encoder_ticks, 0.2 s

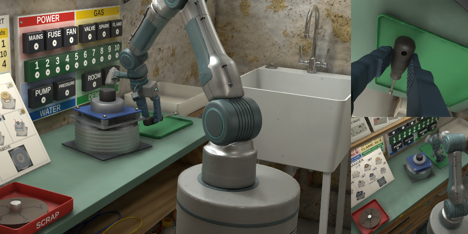R joints 35 31 104 -26 44 81, 447 -377 54, -11 -29 -95, 99 -13 -8, 31. Torso joints 75. Base. Camera -358 1470 632, 34 -90 -27, -93 -36 4
2441,2399,3233,1753,2543,2973,31,75,0,0,2048

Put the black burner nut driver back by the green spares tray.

2437,2432,3227,1718,2523,3025,0,75,0,0,2048
